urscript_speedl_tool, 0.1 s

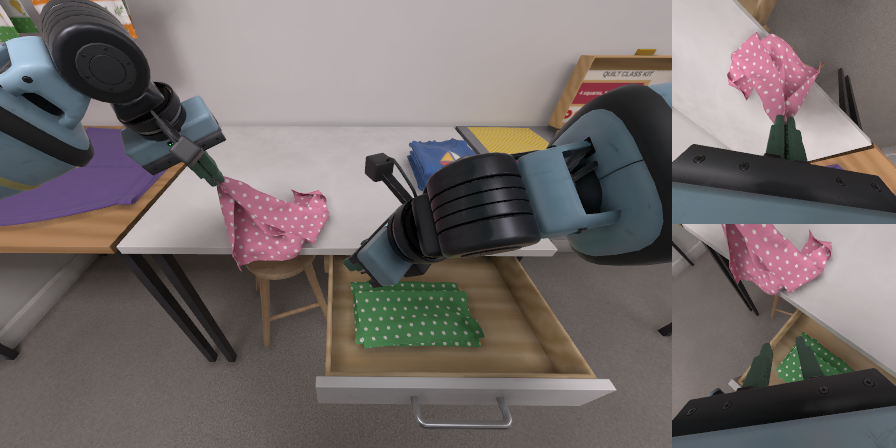R 38 298 262, -38 80 47, 66 -13 74, 33. L -208 232 379, 11 91 40, -87 28 -41, 2. Base. Head 0 42. Camera 1200, 0 67 74, 100 0 0

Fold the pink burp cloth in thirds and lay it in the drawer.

speedl(in_tool([0.000, 0.000, 0.000, 0.00, 0.00, 0.00]), a=5) # right
rq_move(178) # right
speedl(in_tool([0.009, -0.023, 0.004, 0.00, 0.00, 0.00]), a=5) # left
rq_move(255) # left
set_base([0.000, 0.035, 0.00])
set_head([0.00, 0.00])
